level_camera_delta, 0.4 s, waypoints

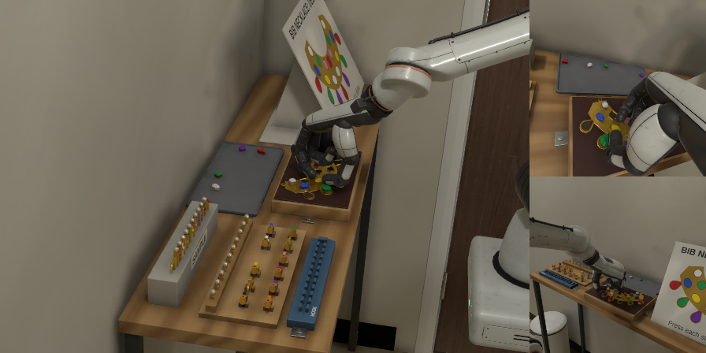R 135 799 1527, -12 99 -12, -72 0 69, 6, tips 24 47 155, 25 86 157, 9 62 104, -14 58 92, -30 55 83. Base. Camera 1685, 2 46 89, 100 -4 0

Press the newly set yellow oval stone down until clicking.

R495490505510501498501t500500500i500500500m500501501r500499501l500500502 B500500500
